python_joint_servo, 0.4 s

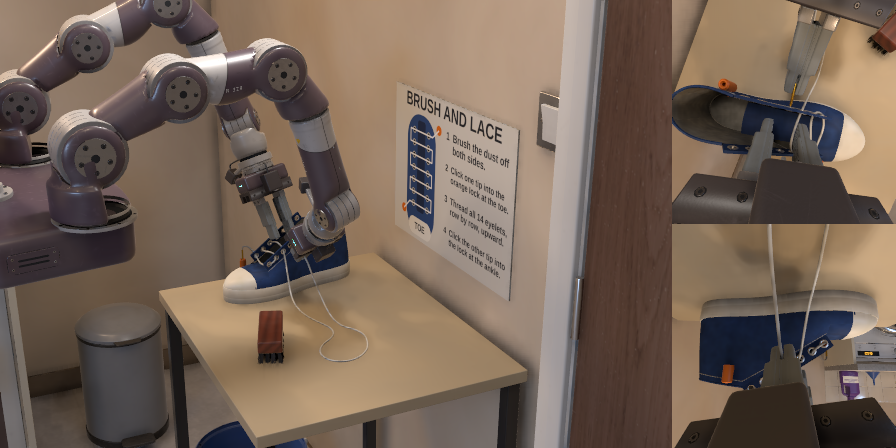R joints 7 60 13 91 77 52 8, 489 -71 94, 10 77 -63, -99 -1 -17, 2. L joints -15 52 0 106 74 20 -144, 486 -3 120, 16 -39 -91, -99 -7 -14, 26. Torso joints 792. Base. Camera -353 -1557 782, 50 80 -35, 85 -53 -1
right.servo_j([0.128, 1.045, 0.227, 1.588, 1.350, 0.914, 0.135])
right.gripper.move(0.002)
left.servo_j([-0.262, 0.904, 0.006, 1.858, 1.298, 0.356, -2.505])
left.gripper.move(0.026)
torso.move(0.792)
base.move(0.000, 0.000, 0.000)

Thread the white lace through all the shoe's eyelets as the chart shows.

right.servo_j([0.096, 1.043, 0.235, 1.589, 1.385, 0.904, 0.128])
right.gripper.move(0.000)
left.servo_j([-0.262, 0.907, 0.001, 1.855, 1.278, 0.361, -2.492])
